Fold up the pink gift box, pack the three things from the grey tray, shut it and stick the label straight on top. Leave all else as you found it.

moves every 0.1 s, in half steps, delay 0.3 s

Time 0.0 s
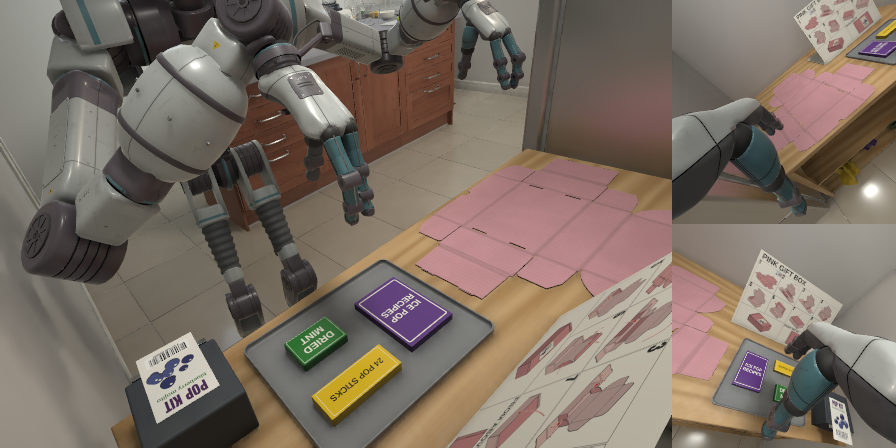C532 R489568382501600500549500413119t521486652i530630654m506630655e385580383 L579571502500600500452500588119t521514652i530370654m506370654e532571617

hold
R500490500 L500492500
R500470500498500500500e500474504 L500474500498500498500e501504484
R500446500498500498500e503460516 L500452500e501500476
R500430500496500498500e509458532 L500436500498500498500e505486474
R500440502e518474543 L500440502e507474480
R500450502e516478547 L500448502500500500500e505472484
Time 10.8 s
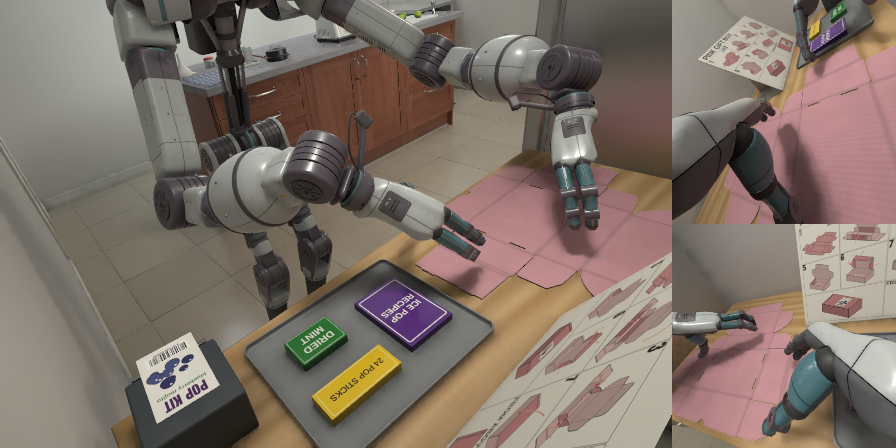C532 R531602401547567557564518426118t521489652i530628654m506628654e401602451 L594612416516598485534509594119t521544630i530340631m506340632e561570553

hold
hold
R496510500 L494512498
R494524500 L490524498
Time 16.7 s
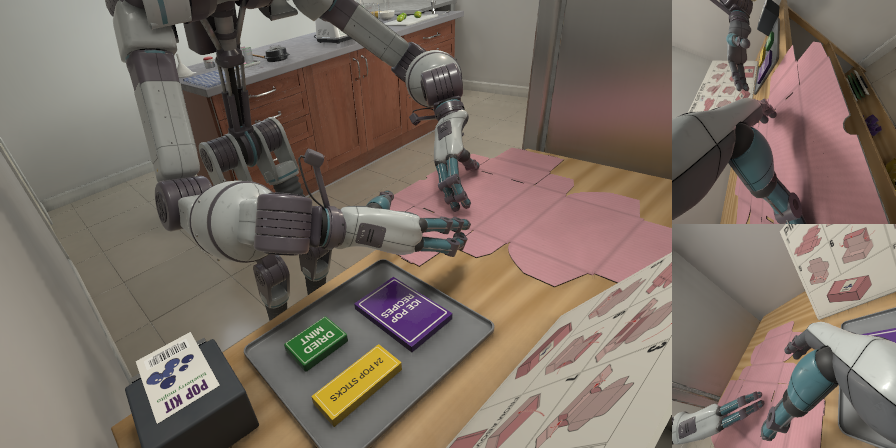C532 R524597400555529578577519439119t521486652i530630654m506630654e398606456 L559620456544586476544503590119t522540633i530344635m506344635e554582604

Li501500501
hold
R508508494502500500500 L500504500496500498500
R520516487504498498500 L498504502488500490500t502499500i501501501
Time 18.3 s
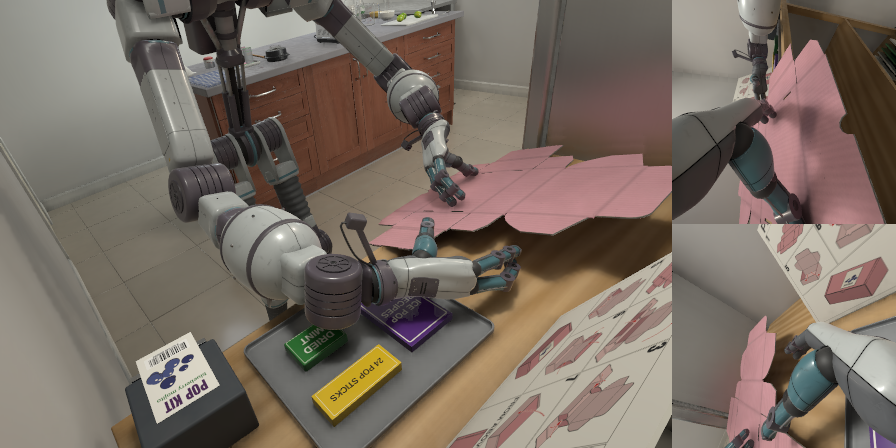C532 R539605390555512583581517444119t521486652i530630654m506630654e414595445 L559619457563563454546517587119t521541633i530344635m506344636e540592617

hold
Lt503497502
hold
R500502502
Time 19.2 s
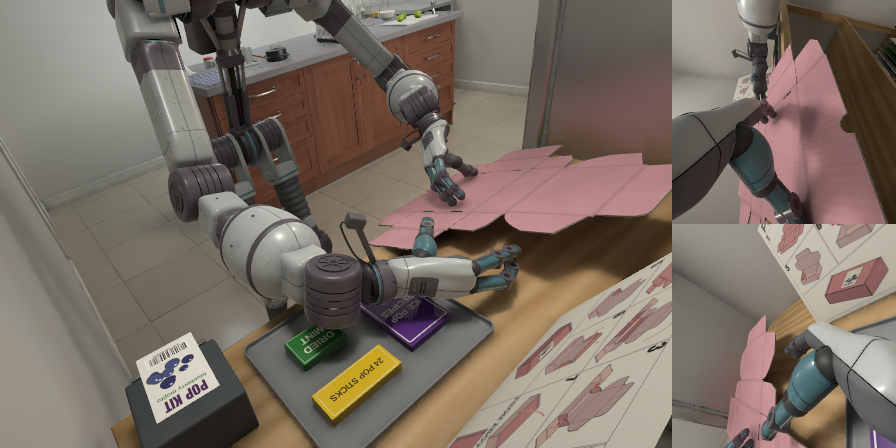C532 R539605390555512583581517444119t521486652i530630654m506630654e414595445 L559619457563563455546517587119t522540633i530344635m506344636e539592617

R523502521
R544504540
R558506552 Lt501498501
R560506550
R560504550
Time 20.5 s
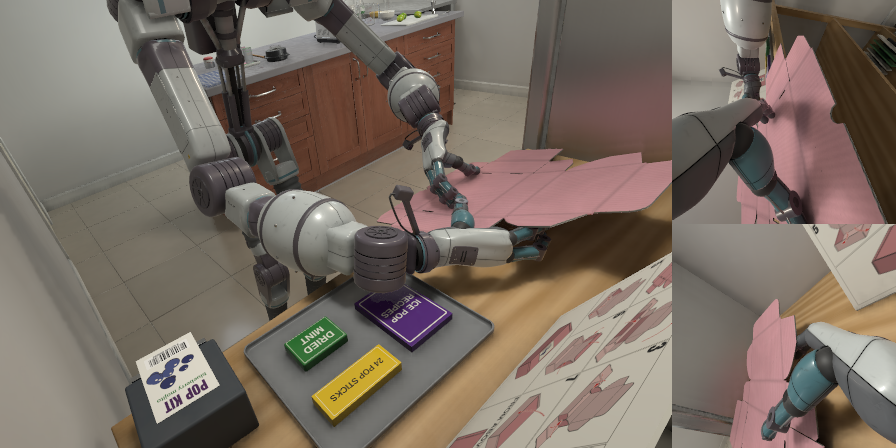C532 R557604405555512583581517444119t521486652i530630653m506630654e424596452 L560620456566561456550509586119t522538634i526343634m506344636e542590615

R470468543498484500500 Li507503502
R467476541498476502500
R465480541498472502500 Li508503503
R461490541498472500500i500497501 Li509503503
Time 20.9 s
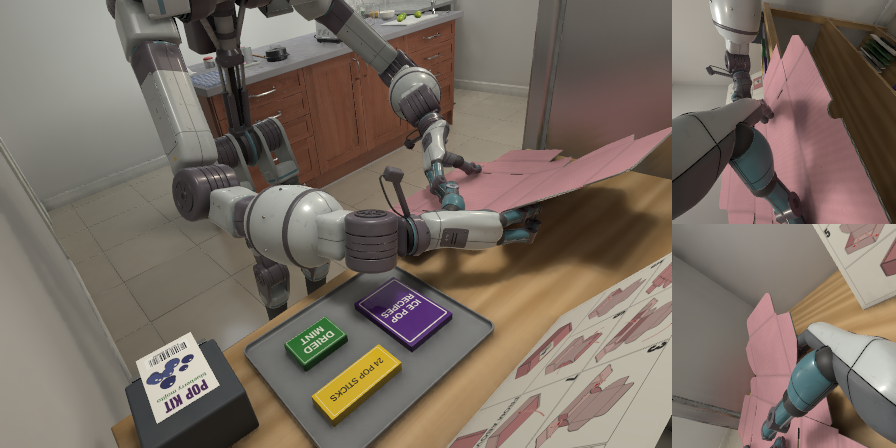C532 R553598410552513584583517446119t521486652i530631653m506630654e415597449 L559620456566560456551507586119t522539633i524343633m506344636e543589615

R457500542498476500500 Li510504504
R457510538498476500500i500495501 Li510504503
R459520536496472502500i500494502 Li510505503
R465530529492468502500
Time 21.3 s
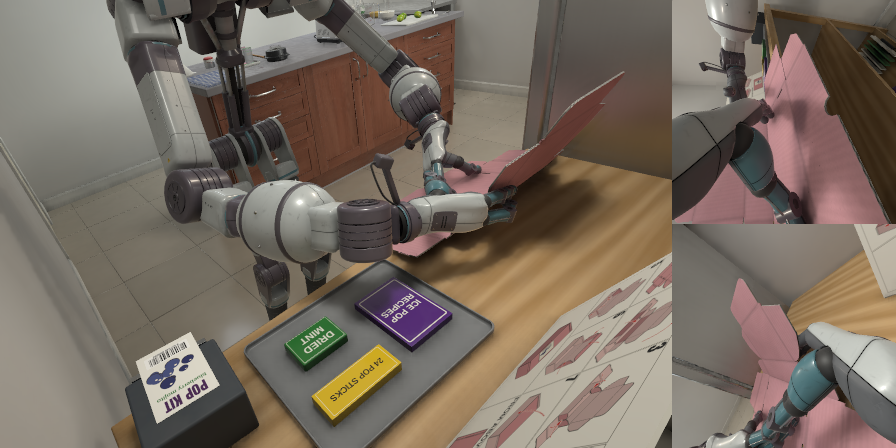C532 R545595419537515592590517461119t521486652i530633652m506630654e411597447 L560620456566560455552507585119t522540633i526343633m506344636e544589615

R469532523490468502500i500494502 Li506504503
R475524523492478504500i500496501 Li504504503
R479514523494490506500m499497501
R487506517496498506500i499499500 Lt503499501i503504503
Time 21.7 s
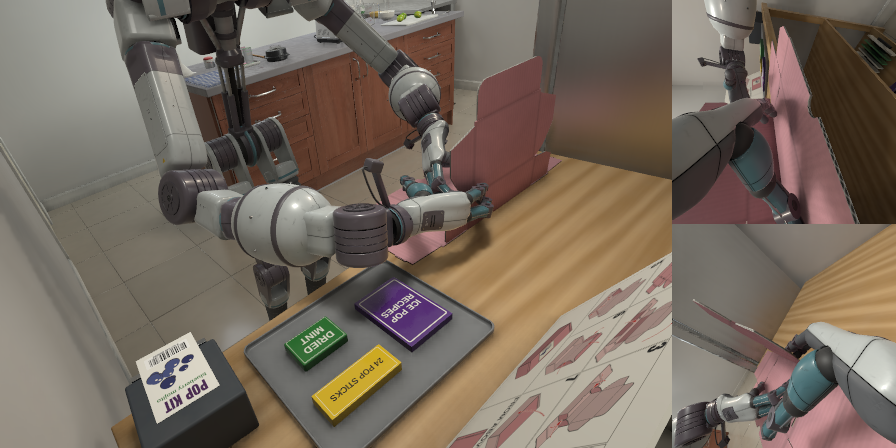C532 R537599426520519596596516477119t521486652i530629653m506632654e409597445 L559620456567561456551505586119t520541632i533344634m506344636e544589615

R498502504i499503499m498496501 Li502504503
R515492485506508500500i500504499m497495501
R531484471510516496500m497494501 Li502504503
R537474465510522496500m498495501 Lt504499502i501505503
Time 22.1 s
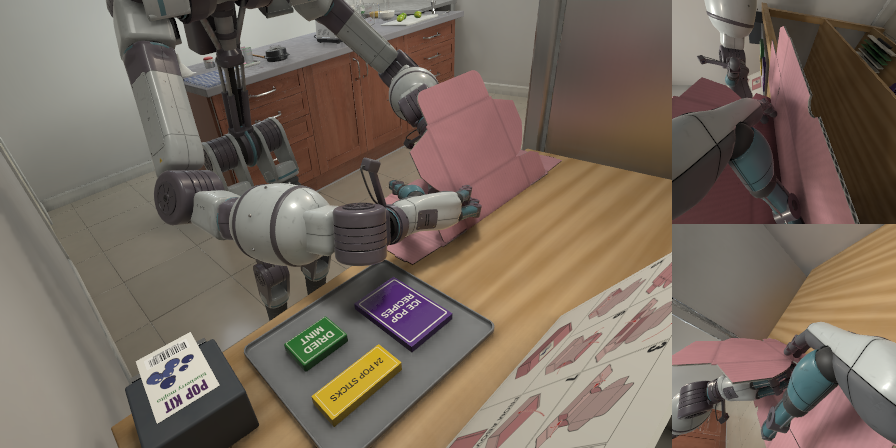C532 R533602430513523596597518483119t521486652i530626654m507633654e407597445 L559620456567561456551505586119t520541633i533344634m506344636e544589615

R539468467508526498500 L504510498502498498500
R541472466506528498500 Li501505503
R543484462506524498500m501498500 L504510500t504498502
R545498458504518500500m501501499 Li501504502
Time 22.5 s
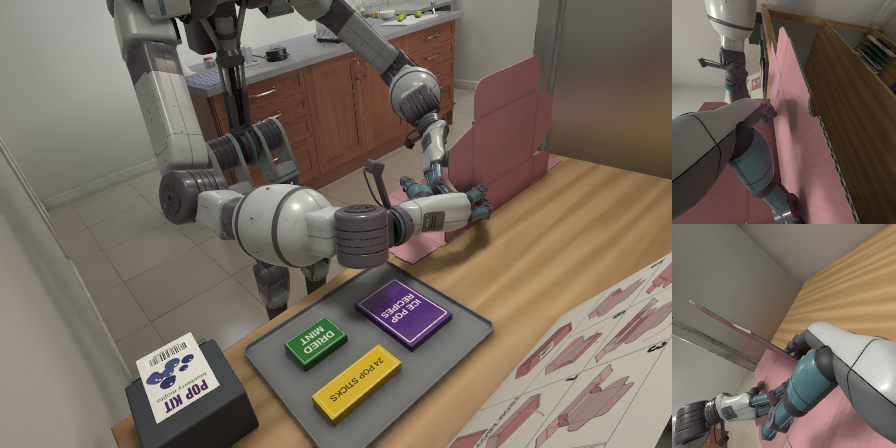C532 R538598425524518595595517473119t521486652i530630653m504629655e409597446 L559620456566561456552505585119t520541633i532344635m506344636e544589615

R543506458502514500500m501503499 Lt505497502i501504502
R529508471
hold
Li501503502
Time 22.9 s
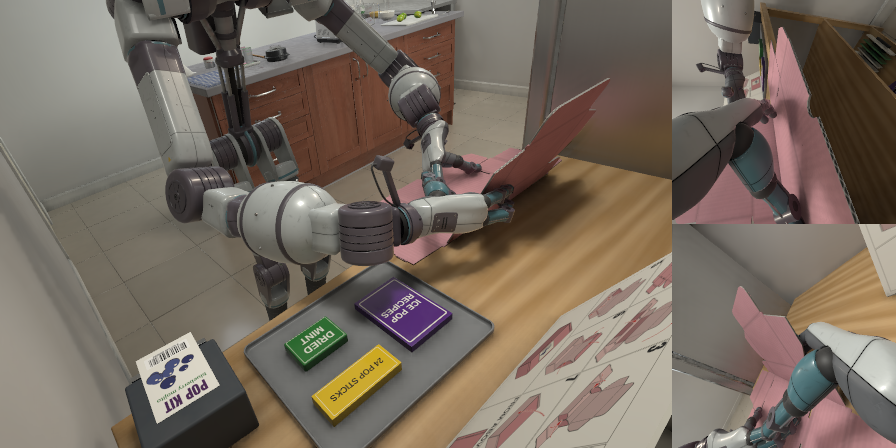C532 R547595417537514592590517461119t521486652i530630653m505628655e413596446 L559620456567560457551505586119t521541633i531345635m506344636e544589614

hold
hold
R465500471 L498490504
R430500443 L494474510496498504500t503497502m500501501
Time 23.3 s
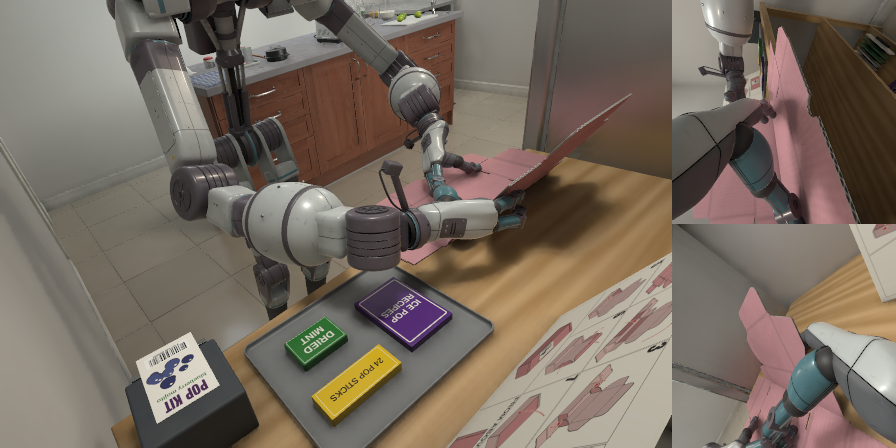C532 R550596415540514591589517458119t521486652i530630653m505630654e416595446 L559620456567560457551504586119t521540633i530345635m506344636e544589614

R405500421e443488466 L487464518490496506500t500498501i500501500
R407498431498498498500 L481464525486494511500t498496503i499502501m500502501
R420496457488492496500 L479472529482492513500t498492505i499505502m500504501
R440494488476484495500 L483476529482492513500t499500503i499500502m500503503
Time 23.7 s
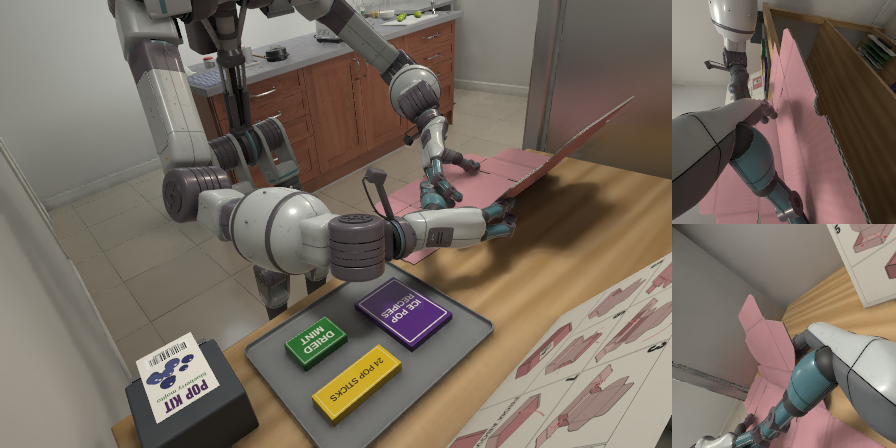C532 R541596408540514591589517458119t521486652i530630653m505630654e412595444 L559617458566561457551506586119t524538635i531347636m506344636e544588615

R460492511468480495500 L483482527480492513500t499500502i500500502m500503504
R473492523466480493500 L483480527480492513500t500500502i500500502m500502504
R477492531466478493500 L479482527482490513500i500501500m500499500
R477492533468478493500 L479480527482490513500t500496502i500504502m500502500
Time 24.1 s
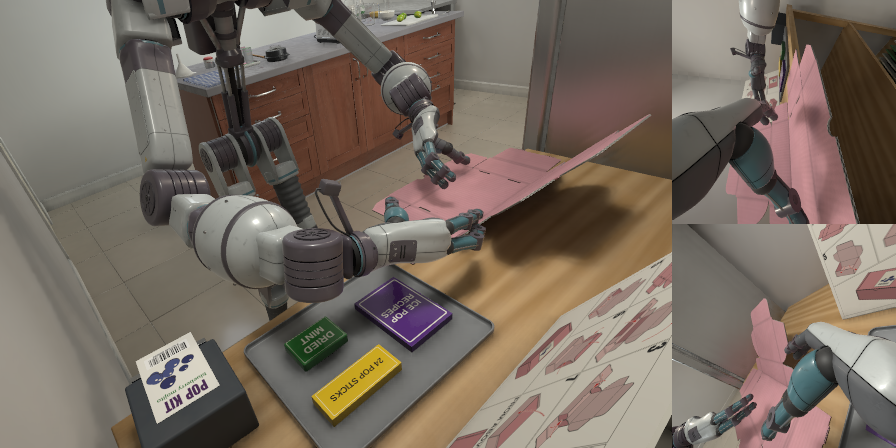C532 R526595401534524591592510462119t521486652i530630653m505630654e402592438 L555611463564561453545520587119t522534639i530349638m506348638e538590623

R477490531468478493500 L479480527482492513500t500502499i500501501m500502502
R479492533468478493500 L481482527480492513500t500499500i500503503m500505504
R479492533466480493500 L483484527480492513500t500499501i500503503m500504504
R479492533466480493500 L483486525480490513500i500504504m500505504
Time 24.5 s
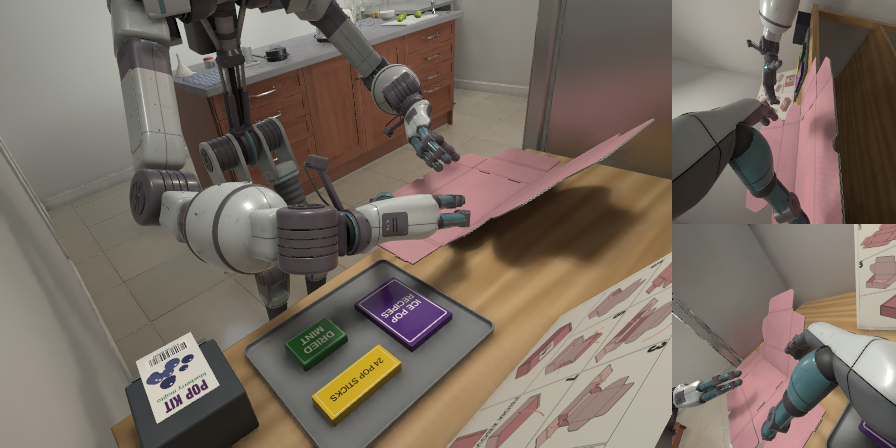C532 R521594406524544587597498475119t521486652i530630653m505630654e398591436 L551607469561561449537535586119t522532641i530351640m506349640e528594630

R481494533466478493500 L485488525480490513500i500504504m500504504
R487494530468478493500 L485494525481490515500t500498501i500505504m500505504
R495498528468480493500 L489498524479492515500i500505503
R503502530468480493500 L489500524479490515500t500497502i500505503m500504502
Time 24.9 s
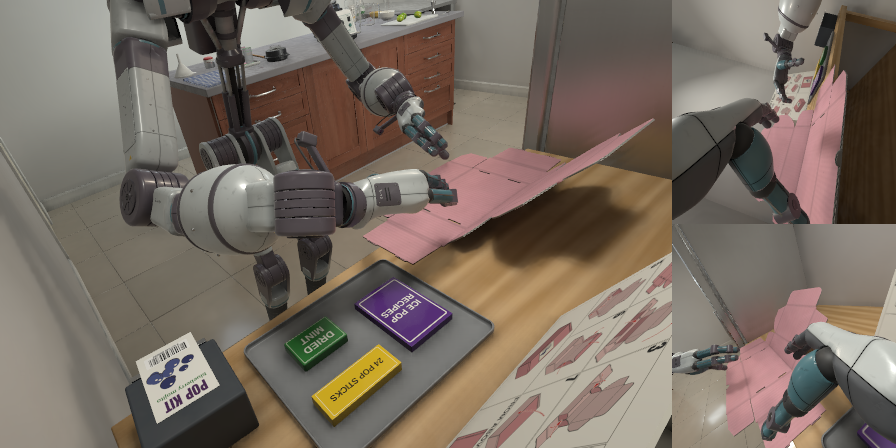C532 R516593413515563576599489490119t521486652i530630653m505630654e394590435 L548603474558560445527550582119t522531642i530354643m506354645e515599637

R509504530466478493500 L491502524479490515500t500496502
R513506528466478493500 L491502524479490515500t500495502i500504502m500504502
R515508525466480493500 L493504524479490515500t500495503
R519510525468480493500 L493506522479490515500i500504502m500504502
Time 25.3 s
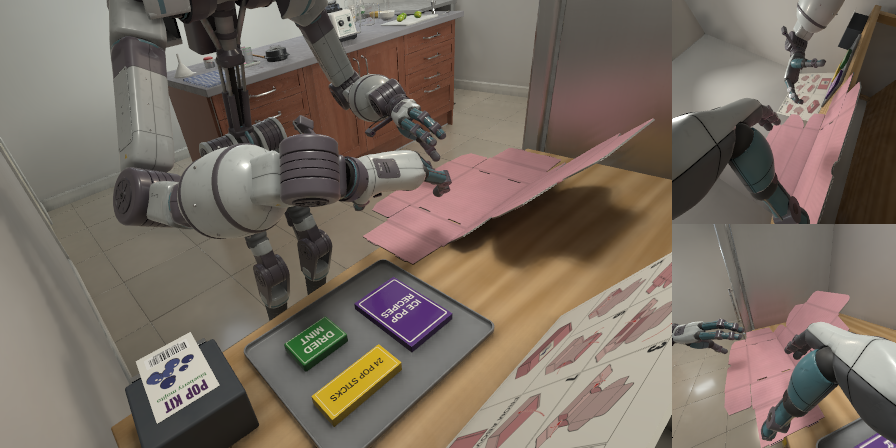C532 R515594418508579561598483508119t521486652i530630653m505630654e392589433 L545602479556557440516564575119t522528644i530360647m506359649e498603641

R519510525468480493500 L493506522479490515500t500497502i500502502
R519512527466480493500 L495508520479490515500t500496502i500503502m500503502
R519512527466480493500 L497510518479490517500t500496503
R521510527466480493500 L499514516479490517500t500496501i500503501m500501500
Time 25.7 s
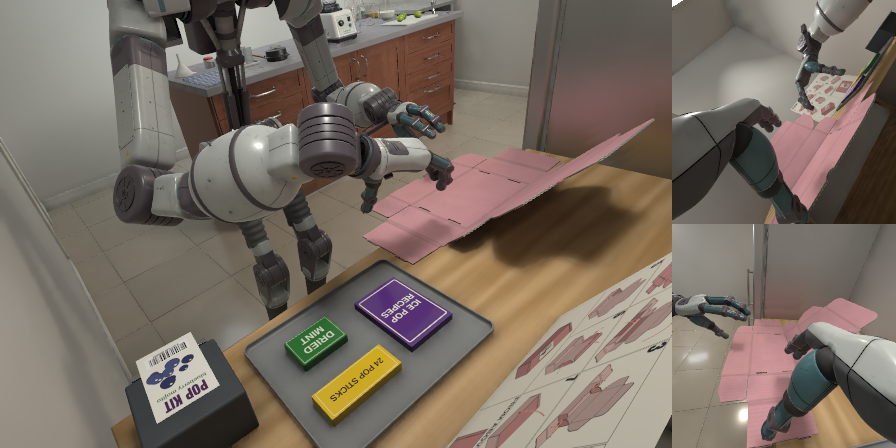C532 R518596422505591542595483526119t521486652i530630653m505630654e394587432 L544603484554554435504575566119t521523647i530364649m506363651e480606642

R521514527468480493500 L501518514479490515500t500488504i500508503m500504501
R525518531468478491500 L502520510479490515500t500498501i500502502m500503502
R533526539468478491500 L506524506479490517500t500499501i500501501
R548534548466480493500 L512530500481490517500t500501501i500500501m500502502
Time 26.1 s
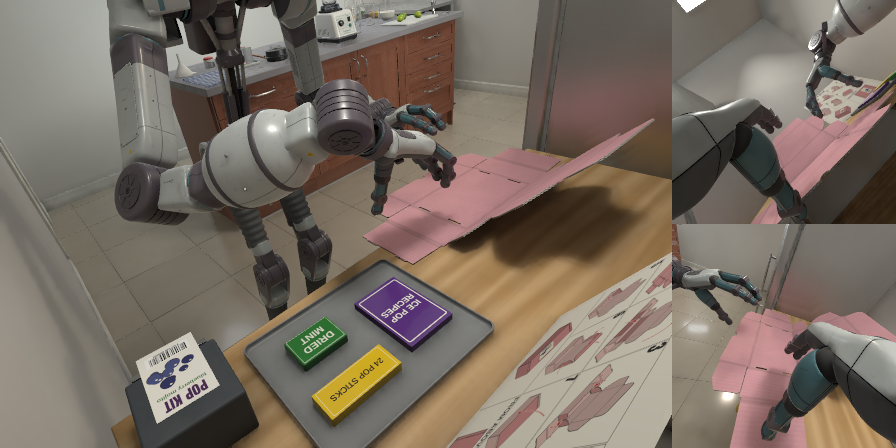C532 R522598427505598519589487543119t521486652i530630653m505630654e397586431 L543605488553550431490584553119t521518649i530367651m506366652e465608640

R562546558468482493500 L521536483484492513500t500497501i500505502m500502501
R568550560472484495500 L529538469488494508500t500491503i500505502m500504501
R548536540484490497500 L523528473494496504500t500499500i500499499m500501500
Lt500502500m500499500
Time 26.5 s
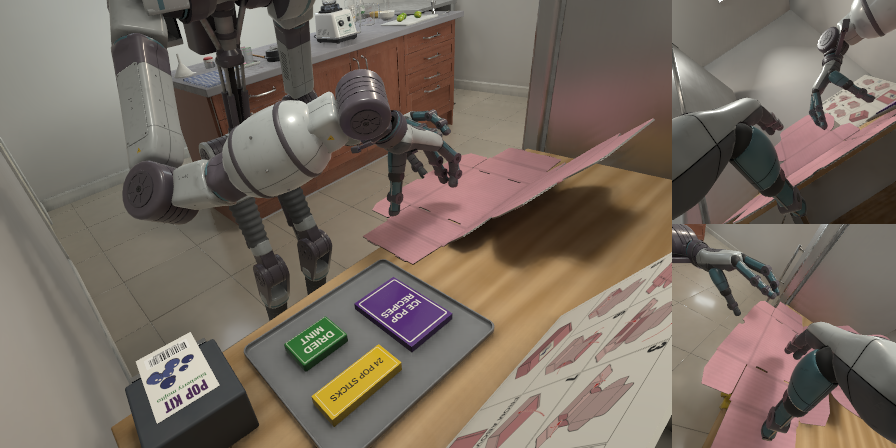C532 R530604434509600497582494558119t521486652i530630653m505630654e401587432 L545610488552545428478589540119t521515651i530371654m506369654e453610635

hold
R494498500500500498500 Lm500499500
hold
hold
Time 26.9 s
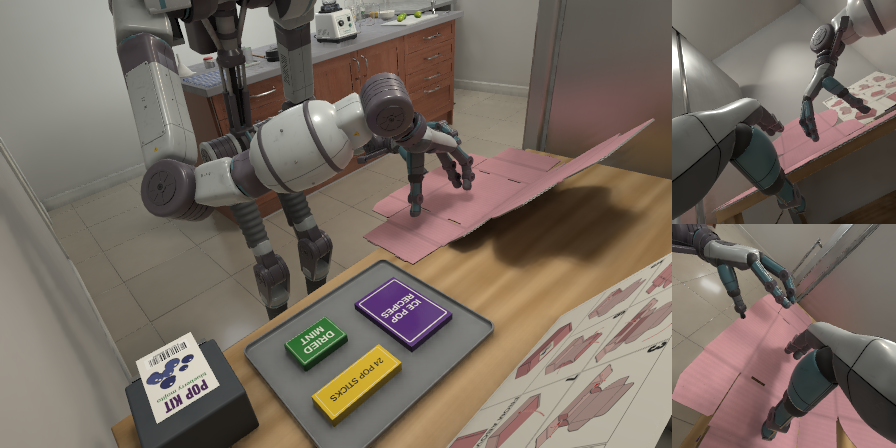C532 R539610440511599487578499563119t521486652i530630653m505630654e408588435 L549615484553544427474590535119t521513652i529376655m506370655e452613627

R500510500 L504500496
R498520500 L506498492
R496526500 L506498492
R498524500 L508498492
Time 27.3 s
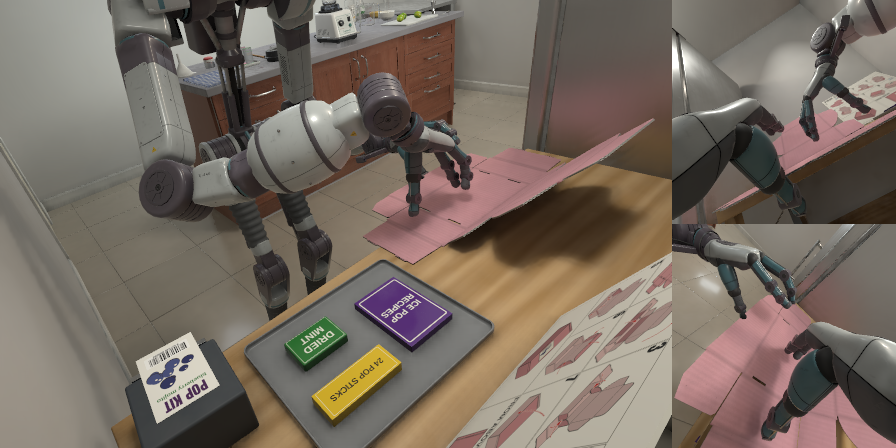C532 R538610441512598487578498563119t521486652i530630653m505630654e407588435 L548615484553544427474590535119t521514652i529376655m506370655e452613627

R498524502 L508498492
R498524502 L508498492
hold
R498506500
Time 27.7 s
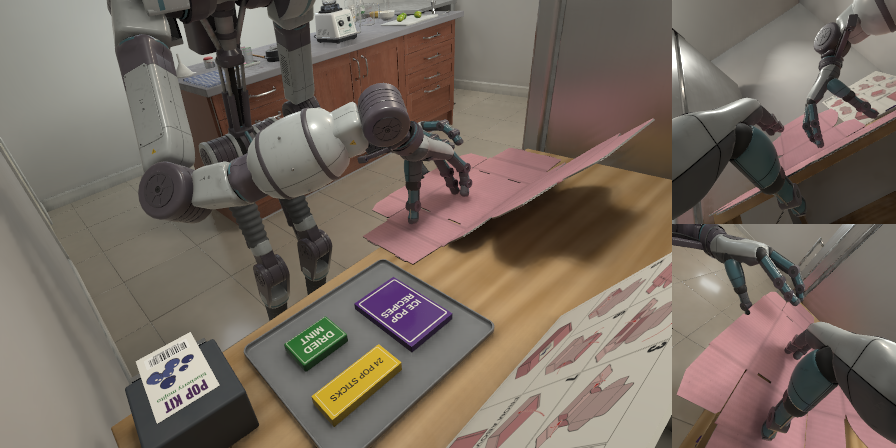C532 R538614441512598487578498563119t521486652i530630653m505630654e406590436 L550614482553544427474590536119t521514652i529376655m506370655e453614626

hold
hold
Rt501500500m501500500
R500508498i500499500m501500501
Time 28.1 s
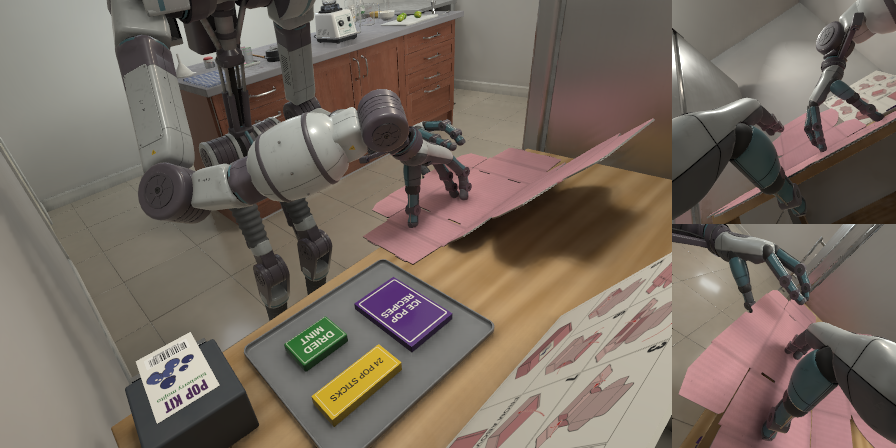C532 R537616441513598488578498563119t521486652i530630653m505630654e405590437 L550614482553544427474590536119t521514652i529376655m506370655e454614625

R500512498m502500501
R500514500t501501500i500501500m501501500
Rt501505502i500499501m501499500
Rt501507502i500497501
R500514498i500495502m501497501
Rt501505502i500497501m501498501
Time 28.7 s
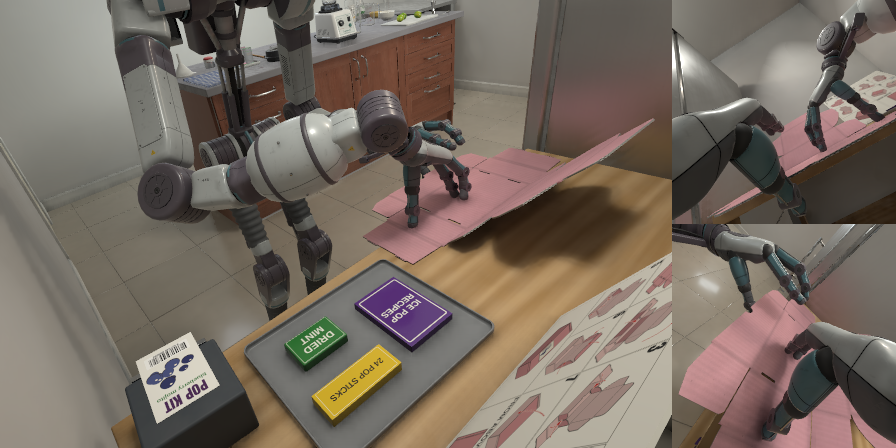C532 R537616441513598488578497562119t521485651i530630653m505630654e405591437 L550614482553544427474590536119t521514652i529376655m506370655e454614625

Rt501507502i500495502m501497501 L502498498
Rt501506502i500496501m501498501 L502490498
L502476498
Rt501505502i500498501 L504454496506500504500
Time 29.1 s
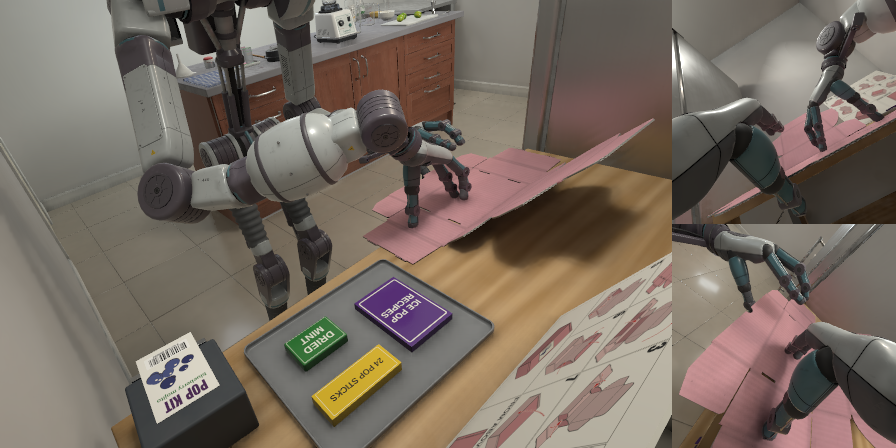C532 R537617441513598487578497562119t520486652i530630653m505630654e405591437 L550614482553544427474590536119t521514652i529376655m506370655e454614625

Rt501504501 L506436492512500510500
Rt501503501i500501500m501500500 L515434481518500513500
Rt501502501 L523446471525498517500
R500516498 L529460465527498519500t500495502
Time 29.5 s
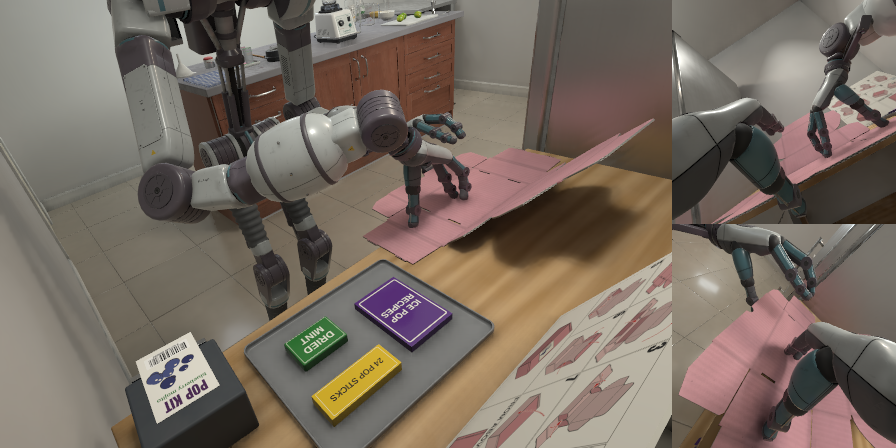C532 R537616441513598488578497562119t520486652i530627654m505630654e405591437 L550608481552547428473588538119t521515651i529376655m506370655e454614625

Rt501501500 L529472463529500521500e562520436
Ri501500500 L527484465529500521500t500493502e588514449
L529494467529500521500t500492503e604508456
L529500467529498521500t501492503e611502458
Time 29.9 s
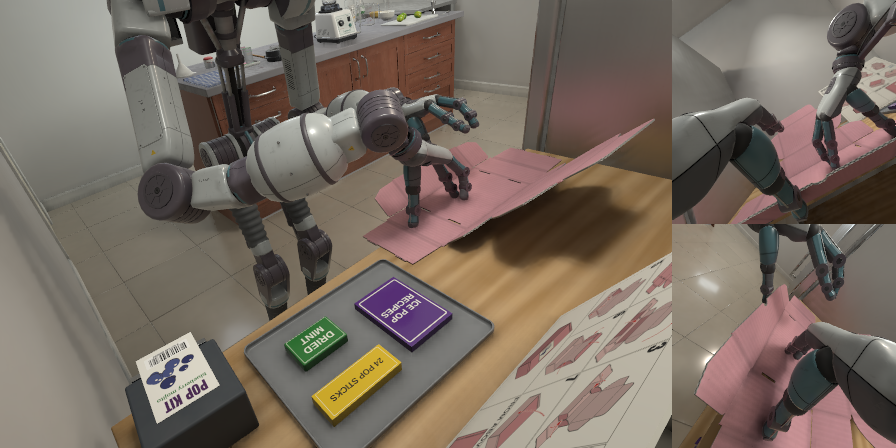C532 R537617441513598487578497562119t520486652i530629654m505630654e405591437 L554599476545564437462577551119t521518650i529376655m506370655e459618615

L531506467531500521500t501492503
L529524467531500519500
L527544469529500519500
L521560475527500519500
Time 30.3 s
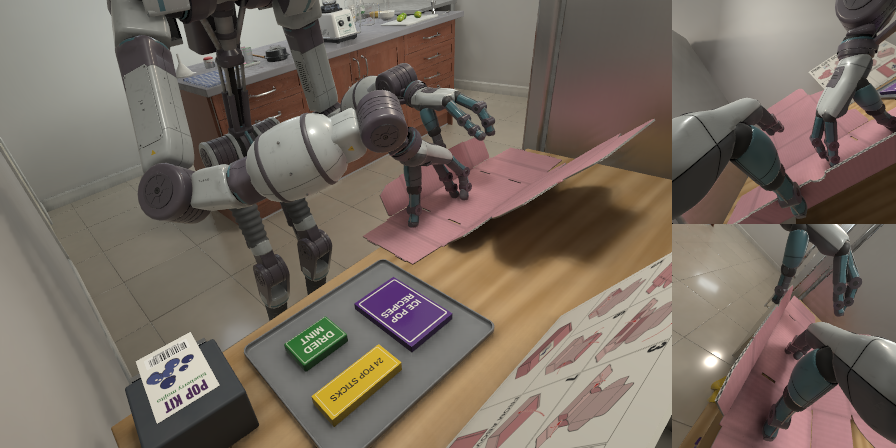C532 R537617441513598487578497562119t520487651i530630654m505630654e405591437 L559598470535581452452559565119t522514652i529376655m506370655e478620606

L517568483523500517500t499496501
L514574491521500515500
L510576498516500511500
L506560498510500508500t499499500
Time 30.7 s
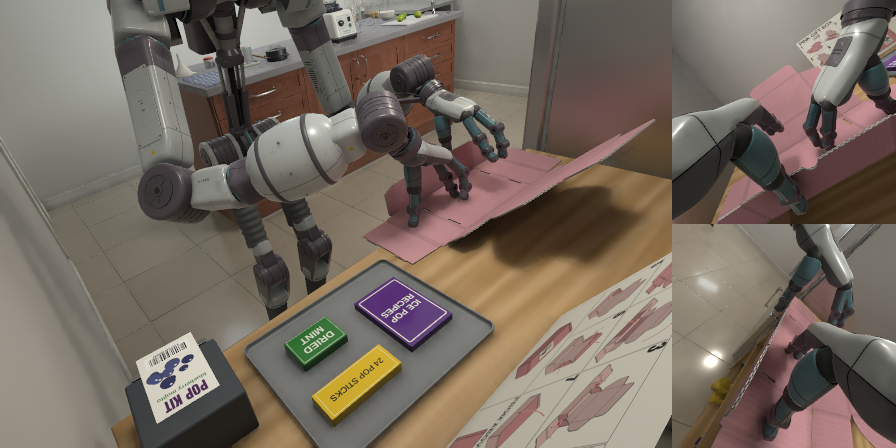C532 R537617441513598487578497562119t520487651i530630653m505630654e405591437 L562609466521593470446537575119t522511653i529376655m506370655e494619594

Rt501500500 L504544496t499501500
L504532494t499502500
L504532496t500502500
L504524496t500502500
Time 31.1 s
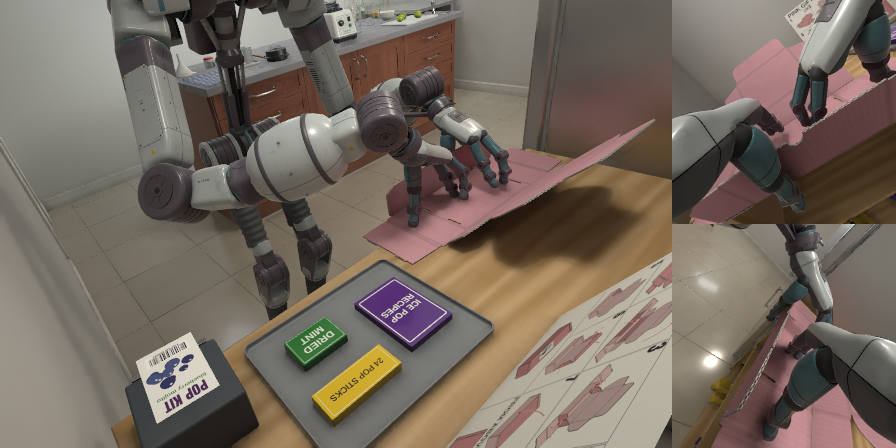C532 R537617441513598487578497562119t520487651i530630653m505630654e405591437 L563619466516596478444528578117t521510653i529376655m506370655e495618593

hold
Lt501501500i501494498
Li501493498
Lt501501500i501492498
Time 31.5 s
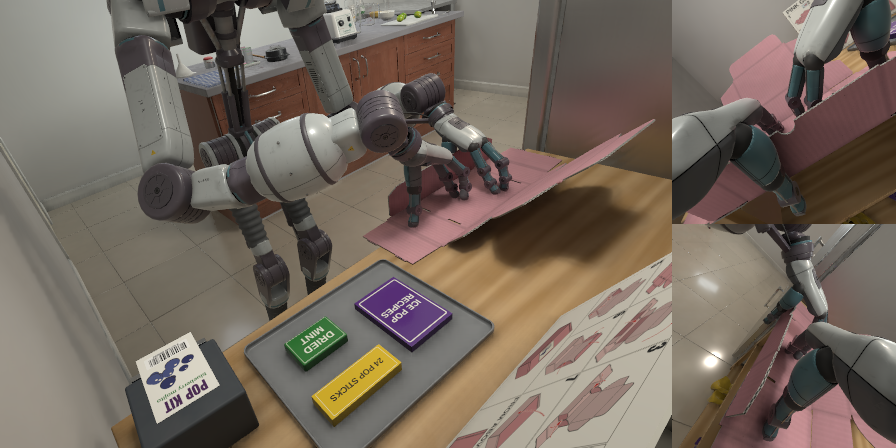C532 R537617441513598487578497562119t520487651i530630653m505630654e405591437 L563622466516596477444528578119t521513652i529376655m506370655e494619593

L502512498i500493498
L502516498i500498500
L502516498i500501501
Li500503501
hold
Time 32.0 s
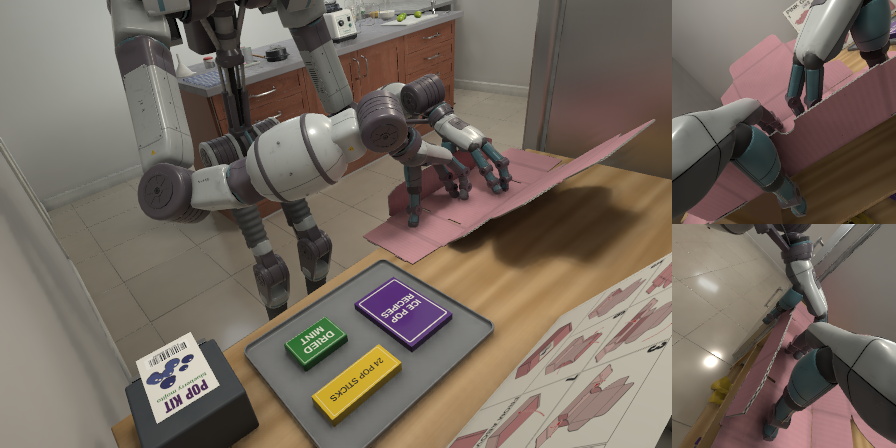C532 R537617441513598487578497562119t520487651i530630653m505630654e405591437 L563623466516596477444528578119t522514652i530367652m506370654e493619593

hold
R494496494502502502500 Lt499500500
R490478488506508502500t501501501i500499500
R487470480512520500500t502501501i500498501m500498500 Li500498499
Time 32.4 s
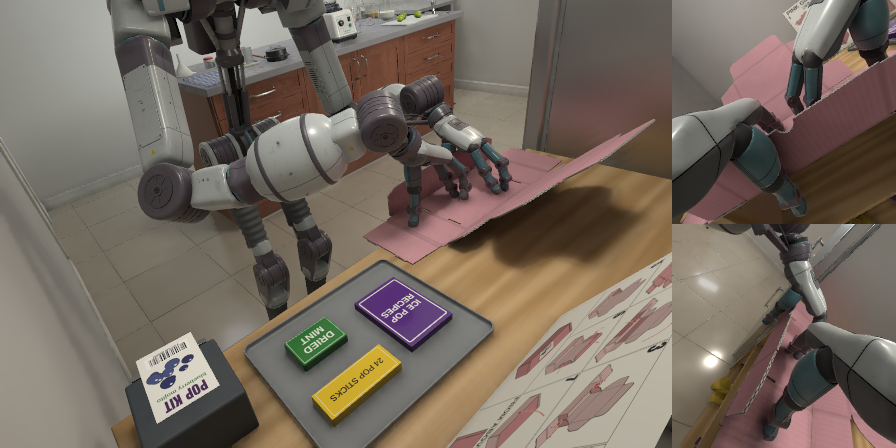C532 R537617441513598487578497562119t520487651i530630653m505630654e405591437 L563623466517596476444529578119t522514652i530371654m506369654e493619594

R487472476516528497500t501503501i499500500m500498500 Li500497499
R483484479518532497500i500498501m500497500 Lm499502501
R483488479518534497500t500503501i500497501m500496501 L500514500m499503501
R483490477520536497500m500497500
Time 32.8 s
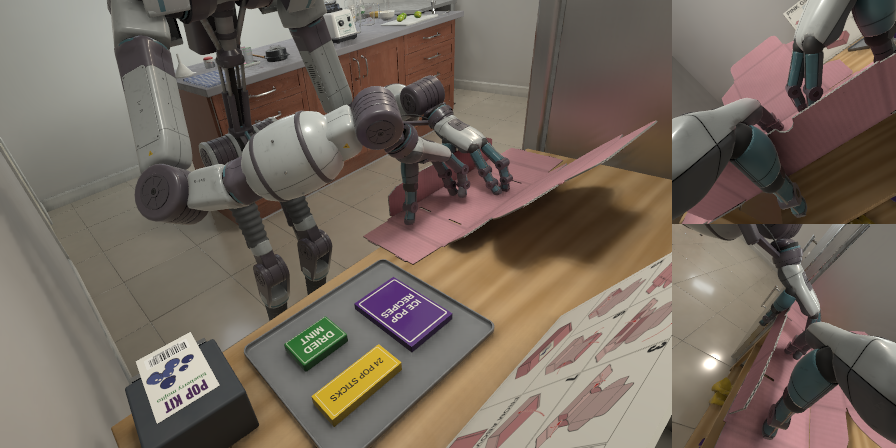C532 R536613439512599490582495557119t521488652i530629654m506630654e403591436 L564623465517596476444529578119t521514652i530372654m506368654e493619594

R483492477520536495500t500504501m500499500 Li500501500m500505501
R485492477518534495500t500510502i500496501m500498500
R483492479518534495500t500501500i500498500m500498500
R485492479520534497500t500500499i500497500m500496500 Lt501500500m500506501
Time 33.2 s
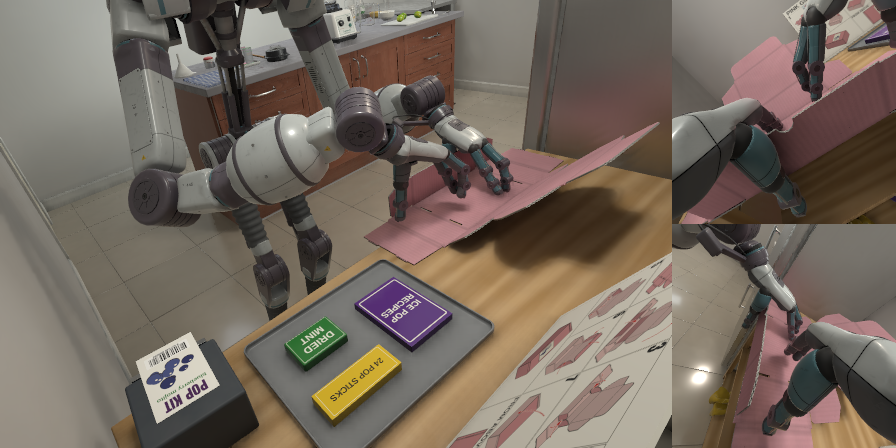C532 R532609434514599502594486531114t522491653i530626655m506625655e395595440 L564623465517596476444529578119t521514652i530369653m506367654e493619594

R483492479520536497500t500499499i500498499m500495500
R483492479518536497500i500497499 Lm500507501
R483492479518536495500t500503500i500497500m500496500
R483492479518534495500t500501500i500499500m500499500 Lt500498501m500504501
